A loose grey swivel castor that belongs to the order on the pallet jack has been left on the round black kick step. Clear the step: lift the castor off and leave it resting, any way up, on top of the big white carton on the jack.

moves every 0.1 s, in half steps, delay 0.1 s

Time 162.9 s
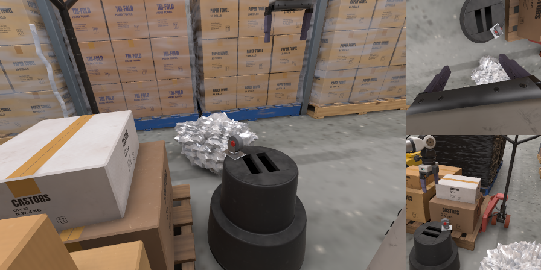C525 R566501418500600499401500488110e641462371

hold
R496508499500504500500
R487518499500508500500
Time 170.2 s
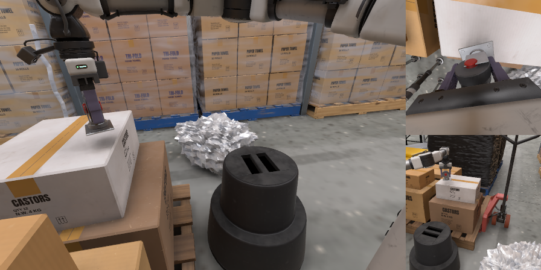C525 R435536357501600500448501585063e520478376

R450522473
R472520484
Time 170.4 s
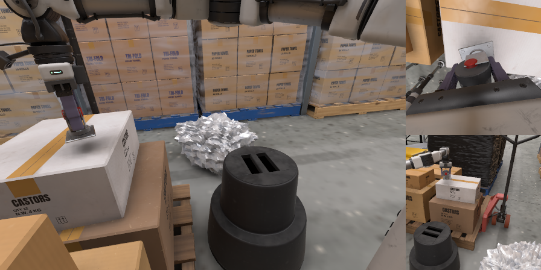C525 R426538351501600500448501585063e513480369

R489510496
R496504499
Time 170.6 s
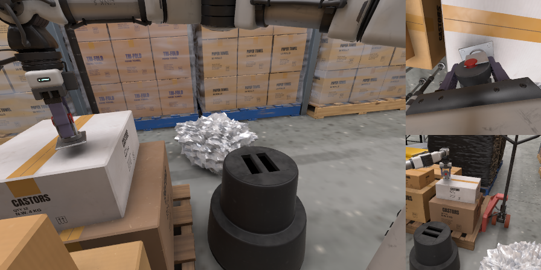C525 R422541348500600500448500585063e510482366

hold
hold
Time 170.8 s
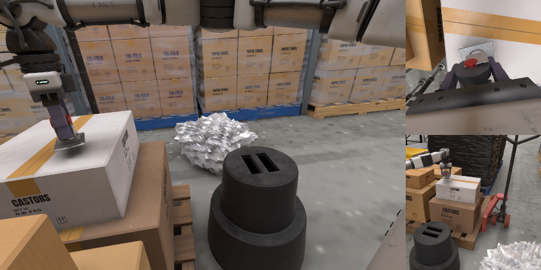C525 R421541348500600500448500585063e509482365

R500516500
R500532500
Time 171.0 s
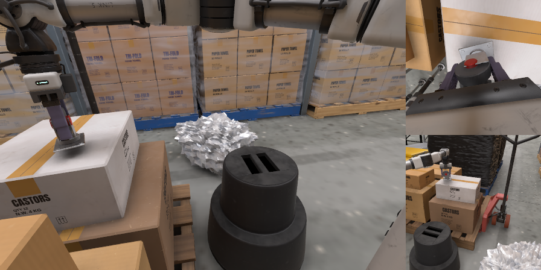C525 R421541348500600500448500585063e509482365

R500534500
R500520500
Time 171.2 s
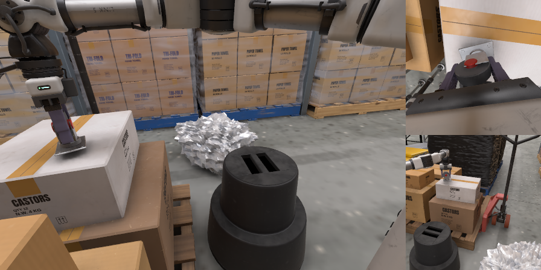C525 R421545348500600500448500585063e509484366

R500508500
hold
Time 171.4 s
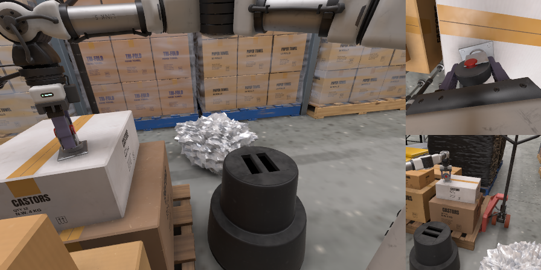C525 R421547348500600500448500585063e509485366

hold
R500504502498500500518
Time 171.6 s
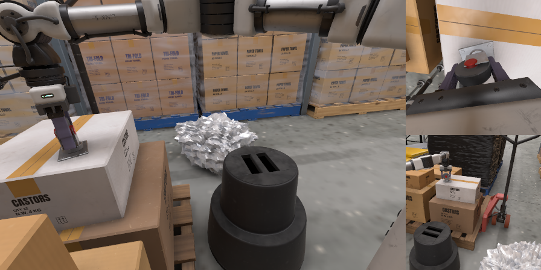C525 R421547348500600500448500585063e509485366

hold
R500504500
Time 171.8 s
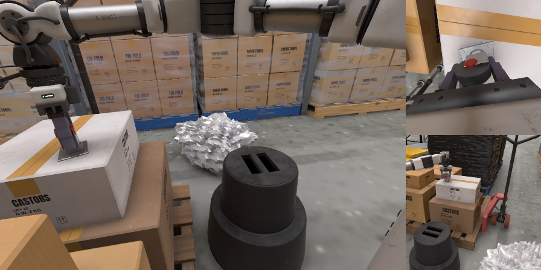C525 R421547348500600500448500585064e509485366

hold
hold
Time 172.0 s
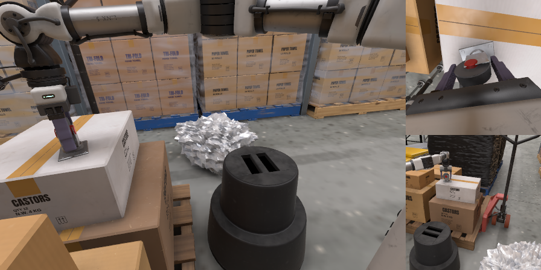C525 R421548348500600500448500585081e509485366

hold
R500488500500500498519
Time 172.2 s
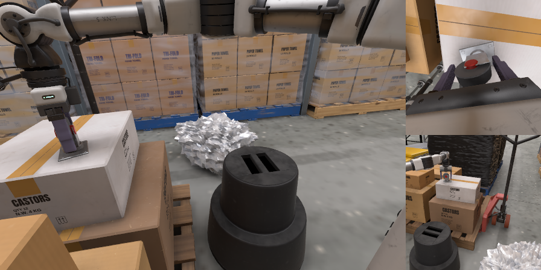C525 R421548348500600500448500585081e509485366

R500466500
R504434499500500500514
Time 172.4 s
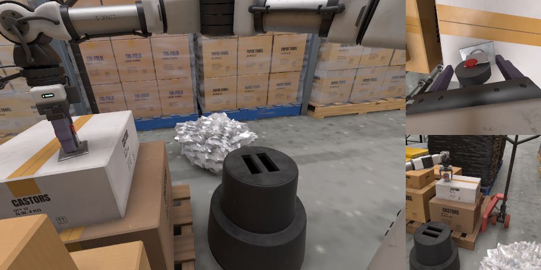C525 R421546348501600500448501585100e509485366

R508406498
R516390498
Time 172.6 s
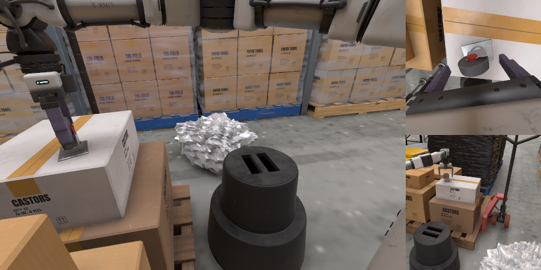C525 R421539348500600500448501585109e509482366

R525388494
R534402494
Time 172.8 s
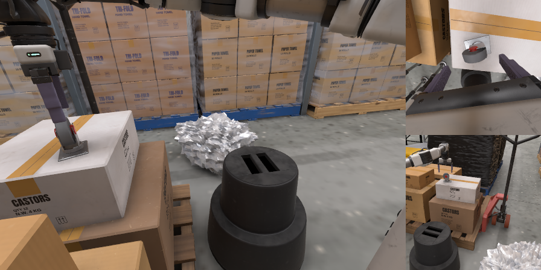C525 R422530348500600500448500585109e511477365

R535428492
R527458494
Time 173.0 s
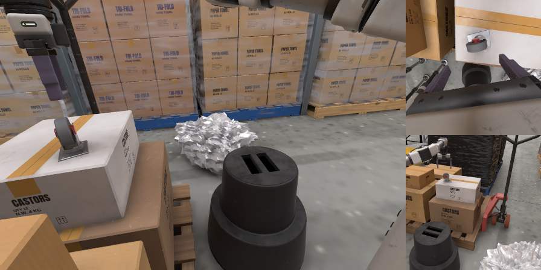C525 R427518347500600500448500585109e513471366

R514484497
hold
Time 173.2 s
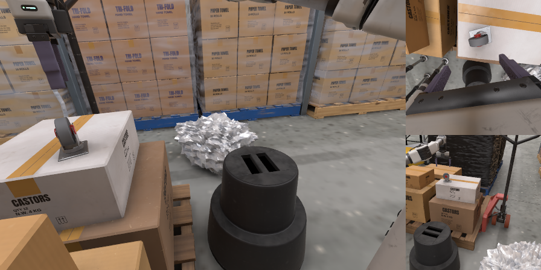C525 R429514346500600500448500585109e516468368

hold
R500500500
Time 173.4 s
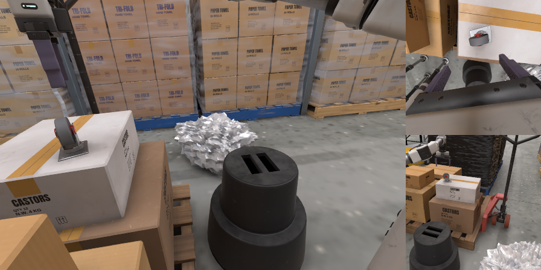C525 R429514346500600500448500585109e516468368

hold
hold
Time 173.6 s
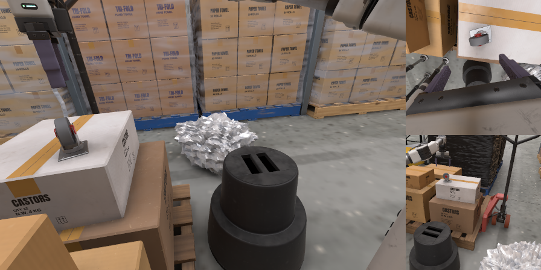C525 R429514346500600500448501585109e516468368

hold
hold
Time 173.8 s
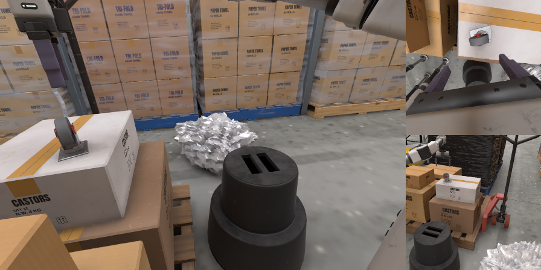C525 R429514346500600500448501585109e516468368

hold
hold
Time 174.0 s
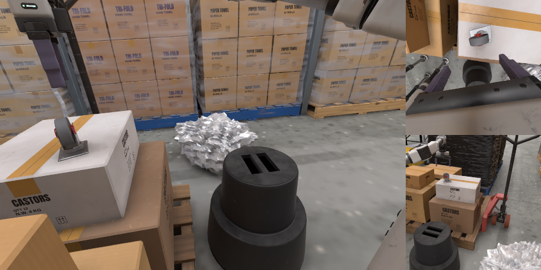C525 R429514346500600500448501585109e516468368

done
